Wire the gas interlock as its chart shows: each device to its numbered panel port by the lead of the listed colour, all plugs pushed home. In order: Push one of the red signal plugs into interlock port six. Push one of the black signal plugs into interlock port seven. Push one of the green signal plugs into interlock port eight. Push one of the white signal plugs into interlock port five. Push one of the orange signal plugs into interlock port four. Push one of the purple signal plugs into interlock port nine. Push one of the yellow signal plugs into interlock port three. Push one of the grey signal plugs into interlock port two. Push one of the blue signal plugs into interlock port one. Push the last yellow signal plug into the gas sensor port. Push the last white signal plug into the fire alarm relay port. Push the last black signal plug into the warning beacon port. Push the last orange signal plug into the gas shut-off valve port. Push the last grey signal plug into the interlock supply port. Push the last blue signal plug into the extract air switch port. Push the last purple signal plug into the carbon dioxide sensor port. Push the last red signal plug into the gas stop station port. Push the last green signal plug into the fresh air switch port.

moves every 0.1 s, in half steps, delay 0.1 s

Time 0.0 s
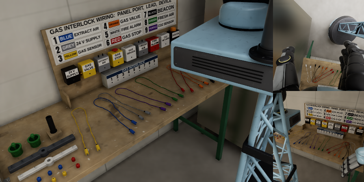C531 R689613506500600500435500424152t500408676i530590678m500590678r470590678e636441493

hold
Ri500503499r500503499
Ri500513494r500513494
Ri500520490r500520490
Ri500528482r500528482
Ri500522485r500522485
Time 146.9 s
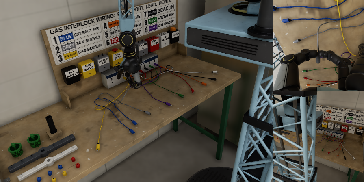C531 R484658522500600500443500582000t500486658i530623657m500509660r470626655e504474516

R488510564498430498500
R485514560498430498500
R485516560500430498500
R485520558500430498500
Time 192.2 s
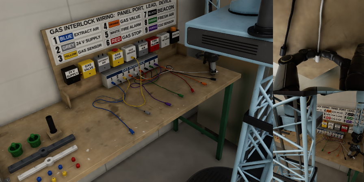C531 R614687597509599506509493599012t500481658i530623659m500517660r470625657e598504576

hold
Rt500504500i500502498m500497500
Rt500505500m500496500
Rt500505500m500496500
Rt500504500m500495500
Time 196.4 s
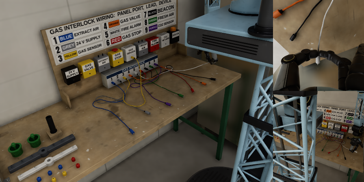C531 R609667598507599510476492597000t500487657i530624658m500509660r470625656e597485571

R431432510494428497500
R425436513492428497500
R417442516490428497500
R411448517490430499500
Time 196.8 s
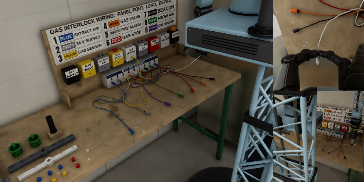C531 R594652600505600508430497571000t500487657i530624658m500509660r470625656e590472566

R410454519492430503500
R408462521493430507500
R406470524493430509500
R406476526493430511500
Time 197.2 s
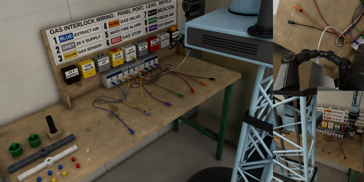C531 R574643604500600504404499526000t500487657i530624658m500509660r470625656e591466562

R410486525496430515500
R415494527498430516500
R421504530498430516500
R425512533500430514500
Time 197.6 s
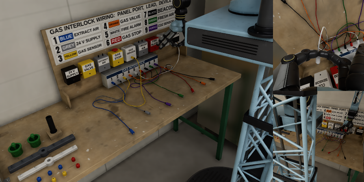C531 R553641610489599498406489468000t500487657i530624658m500509660r470625656e604474567

R437520532499434512500
R447526531499440510500
R459534529501460508500
R469536528500480504500
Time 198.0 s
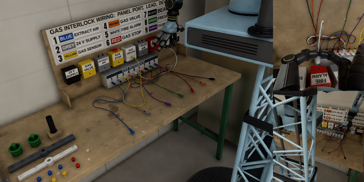C531 R542645615485599492427483434000t500487657i530624658m500509660r470625656e610486571

R476528521
R482520514
R489512507502500502500
R491508505
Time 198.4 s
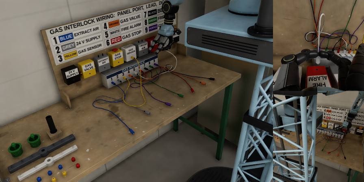C531 R538651620484598491430483430000t500487657i530624658m500509660r470625656e608496574

R494506503
R496504502
R498502502
hold
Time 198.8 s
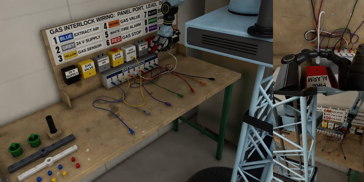C531 R537652620484598492431483430000t500487657i530624658m500509660r470625656e607498574

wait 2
R493500507
R486502514
R478504521
R477504525
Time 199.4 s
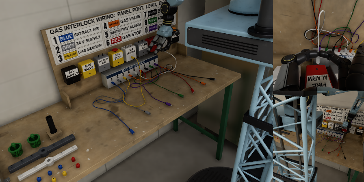C531 R535652622484598492431483430000t500487657i530624658m500509660r470625656e606499575

R479504523
R482506516
R487504512
R493504507
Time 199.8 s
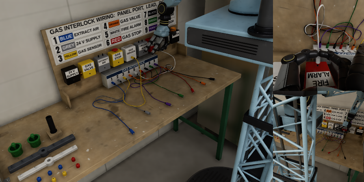C531 R531653626484598491431483430000t500487657i530624658m500509660r470625656e602503576

R495504505
R495504505
hold
hold
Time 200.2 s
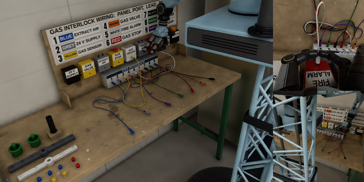C531 R529654628484598492431483430000t500487657i530624658m500509660r470625656e601505576

R498498502
hold
hold
hold
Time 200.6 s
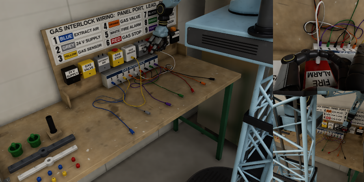C531 R529654628484598492431483430000t500487657i530624658m500509660r470625656e601505576

R496492500
R496488498
R494484499
R494486499i500503497r500501499
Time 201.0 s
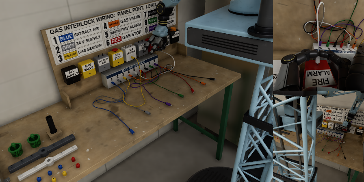C531 R529653628484598492431483430000t500487658i530624658m500509660r470625656e601504576

R494488503
R493492507i500503497
R491494509i500503497
R489496511
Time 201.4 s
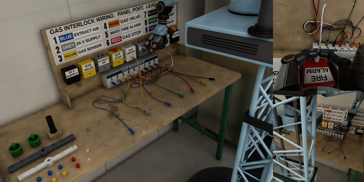C531 R528651628484598491431483430000t500487658i530625657m500509660r470626656e601503576

R488496514
R488496514
hold
R491496509
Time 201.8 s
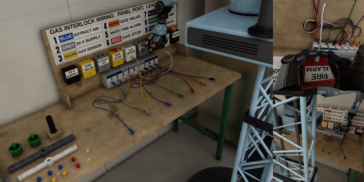C531 R528651629484598491430483430000t500487658i530626656m500510660r470626656e600504576

hold
hold
R496496502
R500498498
R502498496
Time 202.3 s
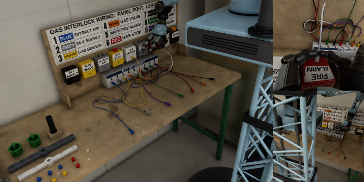C531 R528651629484598492430483430000t500487658i530626656m500509660r470626656e600504576

hold
R504498500
hold
Rt500500499i500499500m500503500r500499501
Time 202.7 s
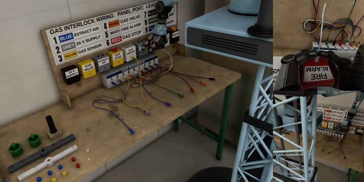C531 R528651628484598492431483430000t500487658i530626656m500509660r470626656e600503576

Rt500495499m500507500
Rt500492500i500501499m500510500
Rt500493500
Rt500497500m500503500
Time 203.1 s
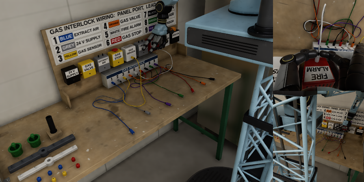C531 R528651628484598492431483430008t500484658i530621660m500515660r470625656e600503576

R498500498i500503497
hold
Rm500499500
Ri500503497
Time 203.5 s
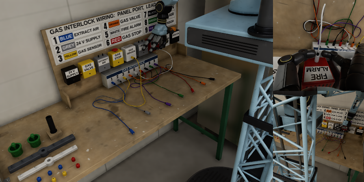C531 R528651628484598492431483430014t500480657i530623659m500518660r470625656e600503576

hold
R502496498
R509482491e518484496
R520466479500504500500
R534456468500520500500
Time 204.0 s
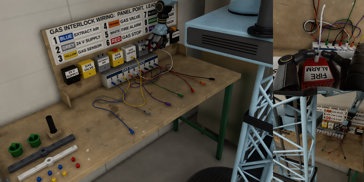C531 R528650628484598492431483430014t500480658i530622659m500517660r470625656e601502575

R543456458502542498500
R554464451502560498500
R564472446502572498500
R574482443500576498500
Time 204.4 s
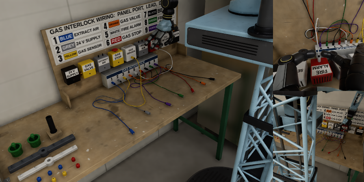C531 R537641620483599498414484451014t500480658i530622659m500517660r470625656e604484571

R580492442500578498500
R585502441500578496500
R587510441500578496500
R587518441500576496500
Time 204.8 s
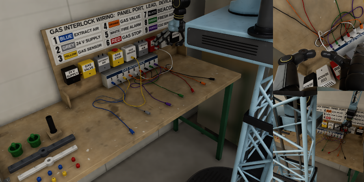C531 R554639608486599507401485506013t500480658i530622659m500517660r470625656e597467563

R589526441500576496500
R588530443499576494500
R586536443497578494500
R582540444497578494500
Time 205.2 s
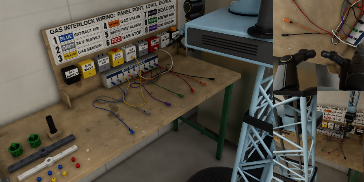C531 R573644596494599513420487559013t500480658i530622659m500517660r470625656e587463560

R582544446498576496500
R577546450498576496500
R573546453498576496500
R561546456498576496500
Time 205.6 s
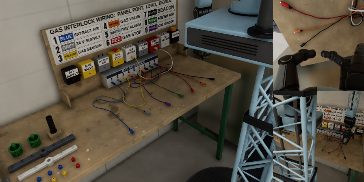C531 R591653585503599512466490593013t500480658i530622659m500517660r470625656e585469563

R554544461498576498500
R543538469496570498500
R533532476496562498500
R520526481498548498500
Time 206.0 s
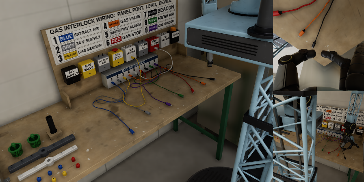C531 R603662576510599506520492598013t500480658i530622659m500517660r470625656e589477568

R511516489500536500500
R505508493500520500500
hold
R498500500
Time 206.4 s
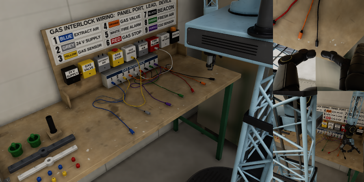C531 R607666573511599502547493588013t500480658i530622659m500517660r470625656e591481569

hold
R500502500
R496514502
R492530503
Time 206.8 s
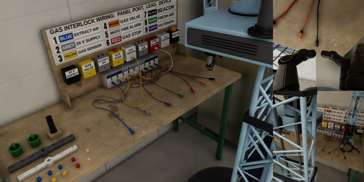C531 R607666573511599502547493588013t500480658i530622659m500517660r470625656e590482569

R489548505
R490562503
R492564503
R494560503
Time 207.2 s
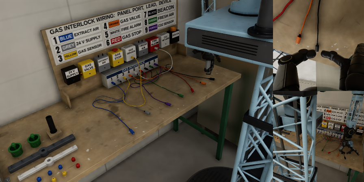C531 R605675574511599502547493588013t500480658i530622659m500517660r470625656e589491572

R496546502
R498532500
R500518500
R500508500
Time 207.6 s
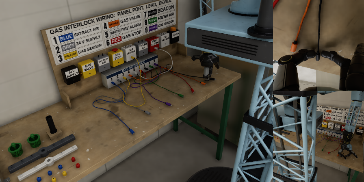C531 R604686575511599502546493588013t500480658i530622659m500517660r470625656e589501575

hold
hold
hold
R502500500t500503500i500502498m500497500
Rt500505500m500496500
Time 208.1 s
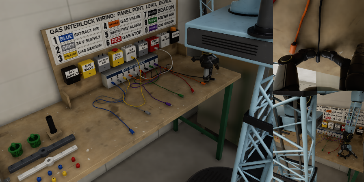C531 R604687575511599502546493588013t500480658i530622659m500517660r470625656e589502575

Rm500496500
Rt500504500i500503497m500495500
Rt500504500m500496500
Rm500495500
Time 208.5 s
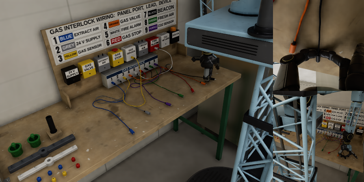C531 R604687575511599502546493588005t500485658i530621660m500513660r470625656e589502575

Rt500499500m500499500
Rt500502498i500502498m500494496r500497503
Rt500506495i500498501m500488492r500494505
Rt500510494i500494504m500484490r500493506
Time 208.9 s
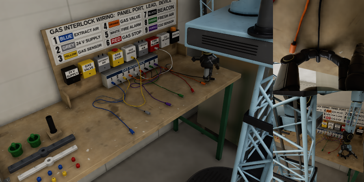C531 R604687575511599502546493588002t500486658i530621661m500511660r470624657e589502575

Rt500507496i500492506m500489494r500492506
Rt500505498i500495504m500493496r500492506
Rt500505498i500498502m500491496r500492506
Rt500507497i500498501m500489494r500492505
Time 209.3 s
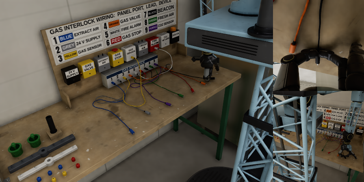C531 R604687575511599503546493588000t500487657i530610669m500509659r470616664e589502575

Rt500508496m500487493r500492505
Ri500497502r500492505
R500496498t500508496i500494504m500486492r500492505
R500492500r500492505
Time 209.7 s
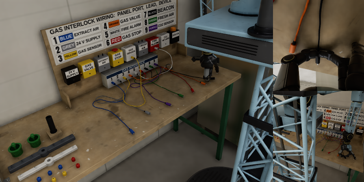C531 R604687575511599503546492588000t500488657i530610669m500509659r470606670e589502575

R500484500i500496502r500492504
R500474500
R500468500t500506497i500498501m500491495r500495502
R500468500i500495502
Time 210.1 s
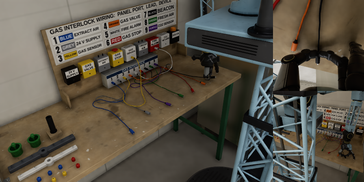C531 R604684575511599503546493588000t500488657i530605672m500509660r470597675e589499574

R500472500i500495503
R500478500i500496502
R500486500i500496502
hold
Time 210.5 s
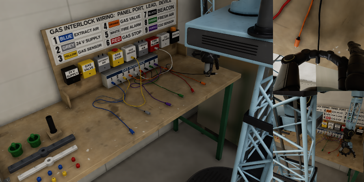C531 R604678575511599502546493588000t500488658i530600674m500509660r470595676e589493573

hold
hold
Ri500512493r500513493
hold
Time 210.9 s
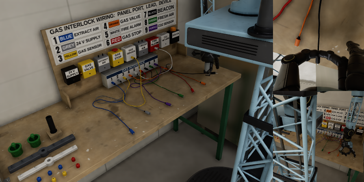C531 R604677575511599502546493588000t500488658i530597675m500509660r470595676e588492573

Ri500512493r500512493
Ri500512492r500512492
Ri500512492r500512492
Ri500511491r500512492
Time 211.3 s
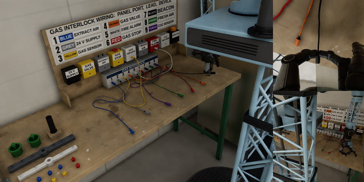C531 R604677575511599502546493588000t500488658i530613666m500509660r470611667e588492573

Ri500510492r500509493
Ri500507493r500508494
hold
hold
